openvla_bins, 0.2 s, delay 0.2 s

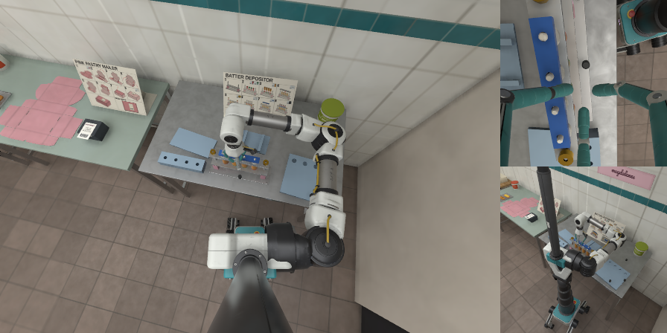R -63 -21 947, 0 36 93, -73 63 -25, 28, tips 0 -22 199, 17 10 198, -18 10 199. Base. Head 0 69. Camera 1097, 0 -36 -93

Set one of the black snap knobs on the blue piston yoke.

127 139 143 142 137 143 51 128 128 128 128 128 128 128 128 128 128 128 128 128 128
